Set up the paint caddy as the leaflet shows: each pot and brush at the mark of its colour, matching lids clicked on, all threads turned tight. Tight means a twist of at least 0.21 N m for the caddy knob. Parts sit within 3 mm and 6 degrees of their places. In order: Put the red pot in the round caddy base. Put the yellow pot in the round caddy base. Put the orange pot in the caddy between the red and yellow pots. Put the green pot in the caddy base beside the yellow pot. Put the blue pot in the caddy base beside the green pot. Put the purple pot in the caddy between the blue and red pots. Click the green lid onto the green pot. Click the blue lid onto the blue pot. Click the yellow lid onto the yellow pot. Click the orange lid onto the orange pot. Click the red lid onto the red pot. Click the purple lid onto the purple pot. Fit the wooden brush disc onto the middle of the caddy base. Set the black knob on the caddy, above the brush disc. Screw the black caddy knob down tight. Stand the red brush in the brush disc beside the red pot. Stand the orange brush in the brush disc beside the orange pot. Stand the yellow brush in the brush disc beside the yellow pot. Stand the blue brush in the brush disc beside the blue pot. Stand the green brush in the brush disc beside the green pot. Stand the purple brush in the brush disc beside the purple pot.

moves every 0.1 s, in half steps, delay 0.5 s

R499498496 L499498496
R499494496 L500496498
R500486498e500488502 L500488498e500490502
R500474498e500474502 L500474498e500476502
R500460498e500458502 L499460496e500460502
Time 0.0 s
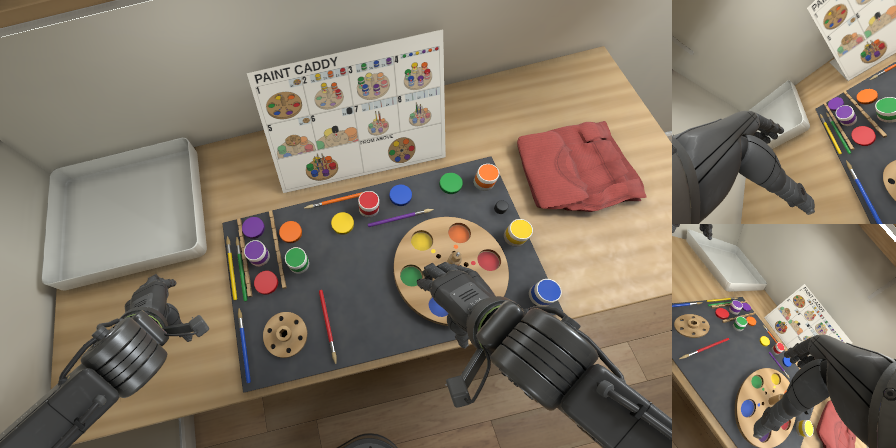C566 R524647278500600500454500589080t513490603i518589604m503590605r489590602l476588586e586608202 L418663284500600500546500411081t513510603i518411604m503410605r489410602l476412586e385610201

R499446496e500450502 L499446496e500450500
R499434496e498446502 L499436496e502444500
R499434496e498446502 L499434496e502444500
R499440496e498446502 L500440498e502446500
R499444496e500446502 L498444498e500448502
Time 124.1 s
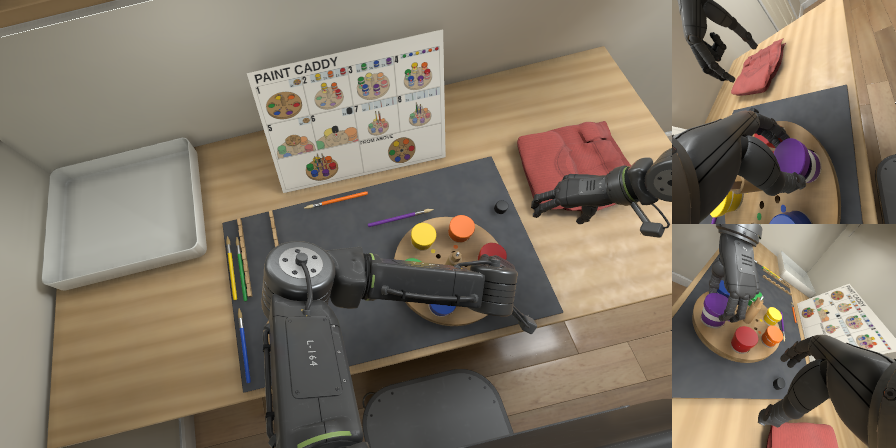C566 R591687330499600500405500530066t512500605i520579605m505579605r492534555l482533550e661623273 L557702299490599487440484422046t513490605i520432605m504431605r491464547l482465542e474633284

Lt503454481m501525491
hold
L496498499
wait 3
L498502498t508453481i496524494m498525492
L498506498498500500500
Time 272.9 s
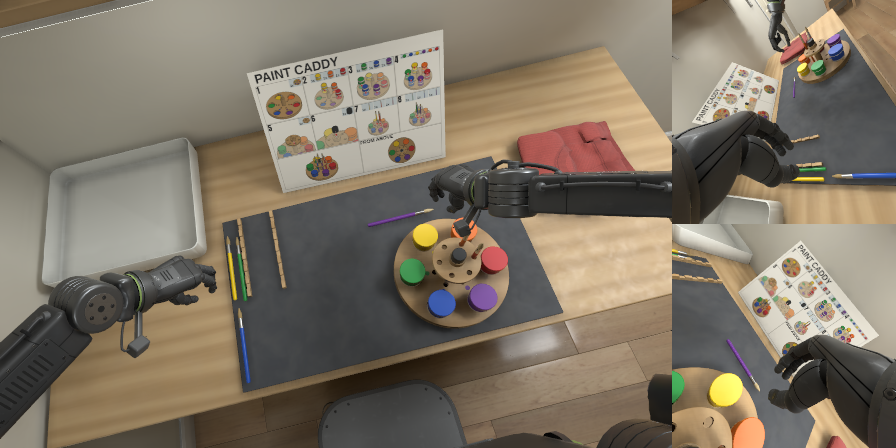C566 R536680337500600500446500584020t512523604i520556606m506556605r492533555l482532550e610602290 L423672293500600500426500433020t512477605i520445606m505444606r491466555l482468550e380603214

L493542533500514500500
L490558547500522500500
L485574560500530500500
L483584568502538500500
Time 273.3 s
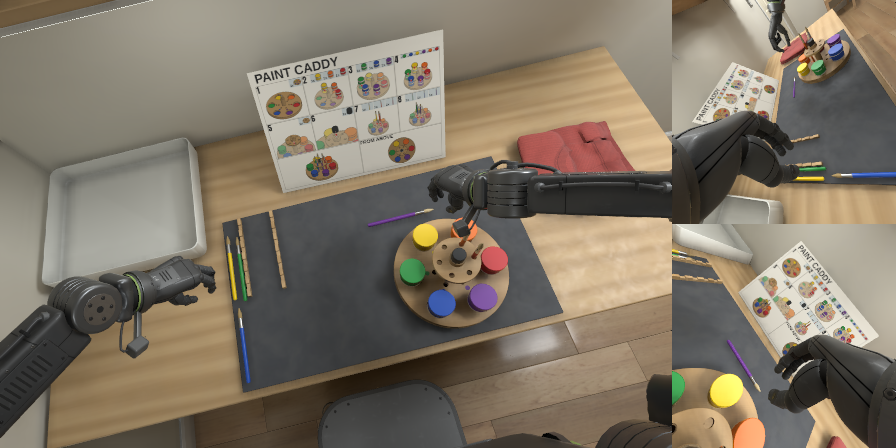C566 R536680337500600500446500584020t512523604i520556606m506556605r492533555l482532550e610602290 L423672293500600500426500433020t512477605i520445606m505444606r491466555l482468550e380603214

L484592572502542500500
L484594570502544500500
L488592563502540500500
L490586555502534500500e571572594
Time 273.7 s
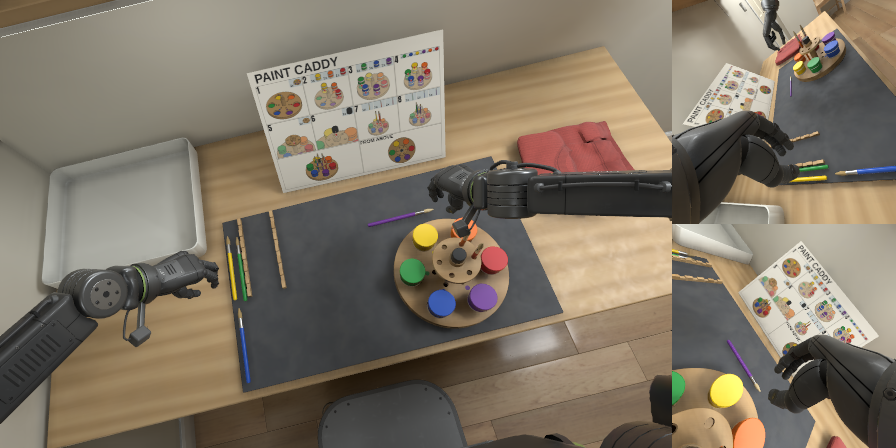C566 R536680337500600500446500584020t512523604i520556606m506556605r492533555l482532550e610602290 L422678298500600500421500439020t512477605i520445606m505444606r491466555l482468550e381603222

L493576539502526500500
L496564528502520502500
L497548514
L499532504
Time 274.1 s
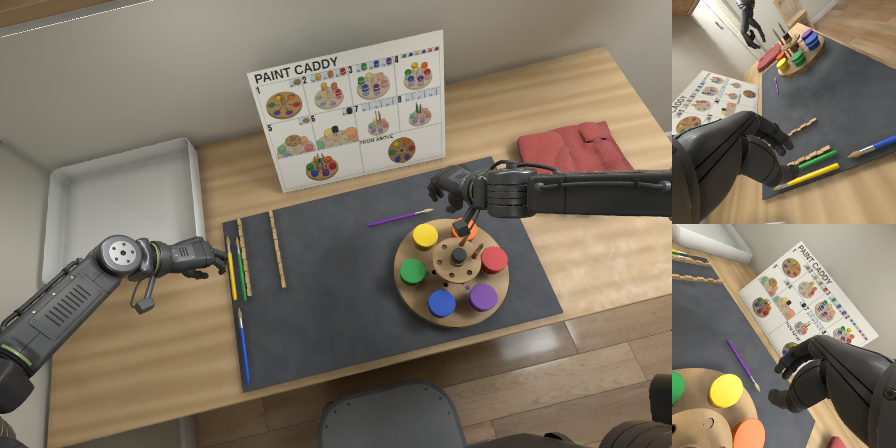C566 R536680337500600500446500584020t512523604i520556606m506556605r492533555l482532550e610602290 L418693311500600499409500459020t512477605i520445606m505444606r491466555l482468550e388613240

L500518498
hold
hold
hold
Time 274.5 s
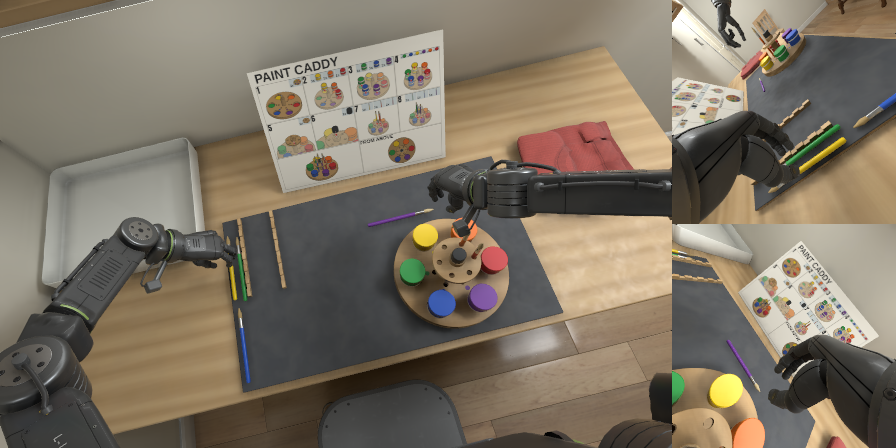C566 R536681337500600500446500584020t512523604i520556606m506556605r492533555l482532550e610602290 L417707319501600499403501476020t512477605i520445606m505444606r491466555l482468550e399625254

L500498498
hold
hold
hold
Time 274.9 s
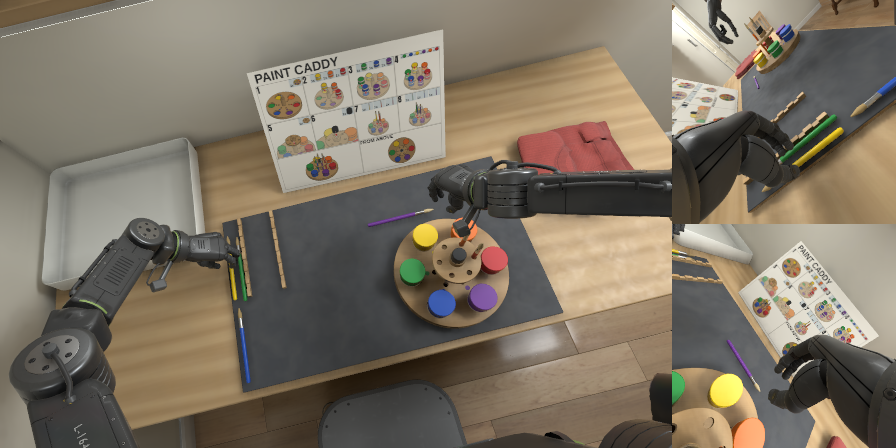C566 R536680337500600500446500584020t512523604i520556606m506556605r492533555l482532550e610602290 L417712320500600500403500478020t512477605i520445606m505444606r491466555l482468550e402628256

hold
L498498498
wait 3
L503508497500502498500t500497500i500502500m500503500
L503518495t501494499i500505499m500503499
L503524495t500498500i500502500m500502500
L501520496
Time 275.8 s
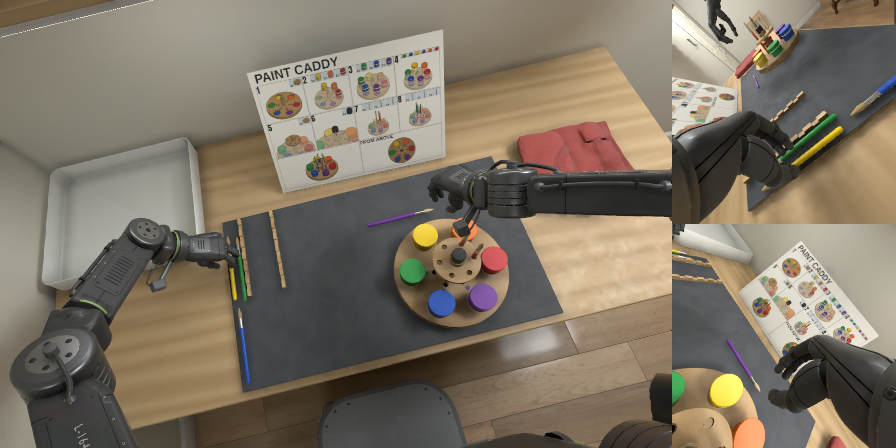C566 R536680337500600500446500584020t512523604i520556606m506556605r492533555l482532550e610602290 L416712320500600500403500478020t512477605i520445606m505444606r491466555l482468550e402628256

L500514498i500499500
hold
hold
hold
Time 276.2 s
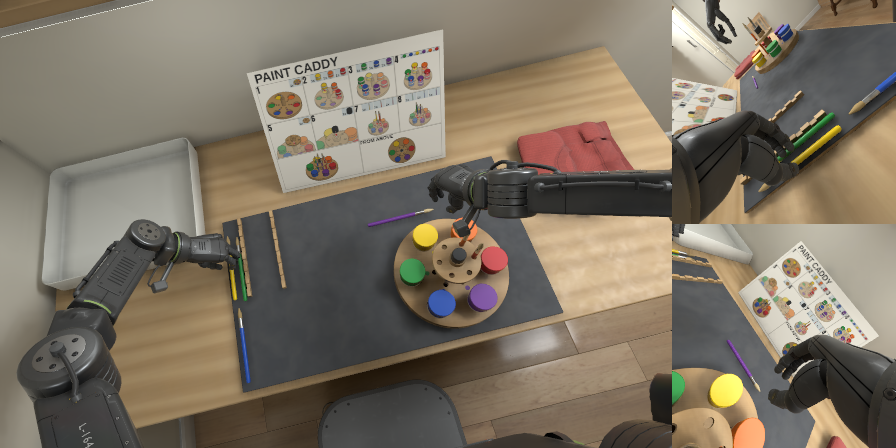C566 R536680337500600500446500584020t512523604i520556606m506556605r492533555l482532550e610602290 L417714319501600500402501478013t513473604i520448605m505447605r491466555l482468550e403630256

L501504496
L501510496
L500512498
L502510498
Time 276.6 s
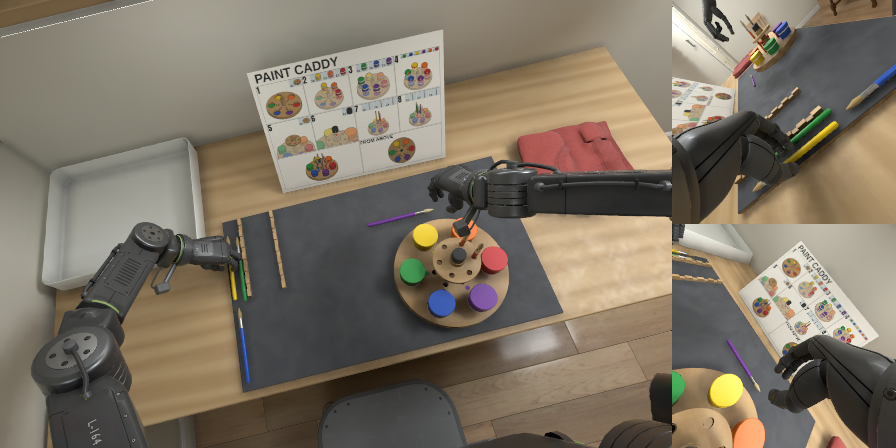C566 R536680337500600500446500584020t512523604i520556606m506556605r492533555l482532550e610602290 L417716319501600500402501478014t512474605i520448605m505447606r491466555l482468550e405632257

hold
hold
hold
hold
L500500498t500494500i500506500m500506500
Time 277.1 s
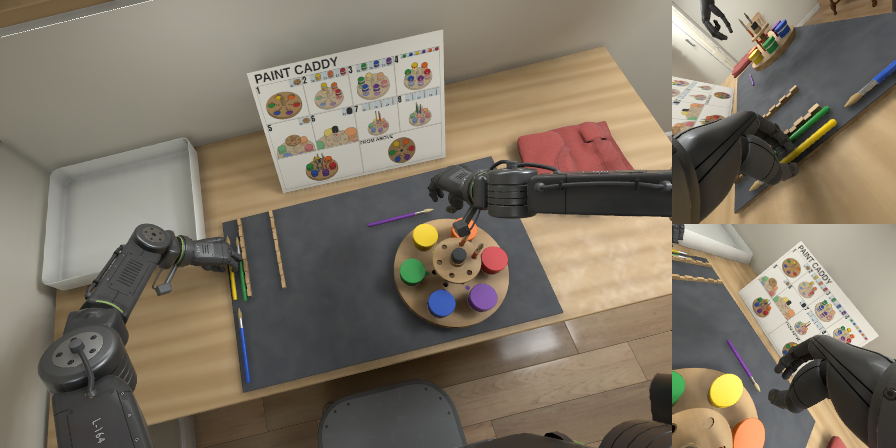C566 R536680337500600500446500584020t512523604i520556606m506556605r492533555l482532550e610602290 L417718319501600500402501478014t512474605i520447605m505447606r491466555l482468550e407633257

L500502498
Lt500494500i500506500m500506500
L501502496t500499500i500504500m500504500
Lt501494498i499503499m500503499
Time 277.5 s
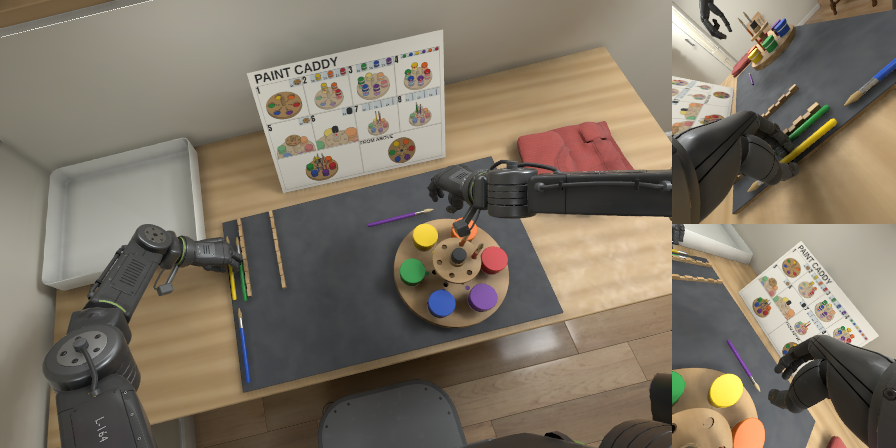C566 R536680337500600500446500584020t512523604i520556606m506556605r492533555l482532550e610602290 L417719319501600500402501478014t512474605i520447606m505447606r491466555l482468550e407634258

Lt501492497i499503498m500503498r500500498l501499498
hold
Lr500500498
Lr500500498l500500498
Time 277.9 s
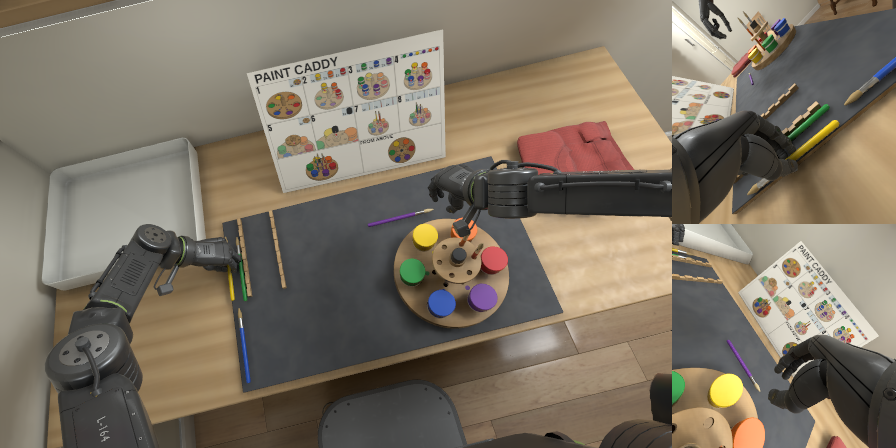C566 R536680337500600500446500584020t512523604i520556606m506556605r492533555l482532550e610602290 L417719320501600500402501478006t512470605i521452606m505452606r491466555l482468550e408634258

hold
Lr500500498l500500498
hold
Rt500494500i499506499m499506500
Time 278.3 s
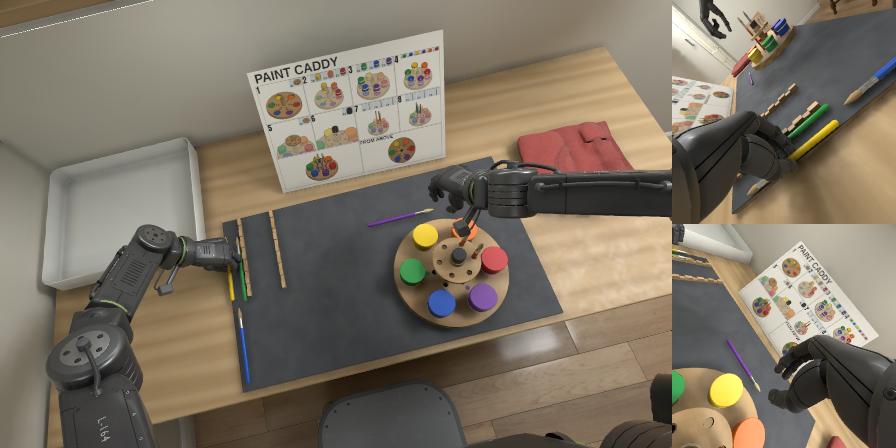C566 R536681337500600500446500584020t512523604i520556606m506556605r492533555l482532550e610602290 L417719319501600500402501478005t513470605i520453605m506453605r492466553l482467548e408634258

Rt500491500i499509499m499509500 Lr500499499l500499499
Ri500508500
Rm500504500
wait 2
R497496497 L501496496
R493490494498498502500 L501486496
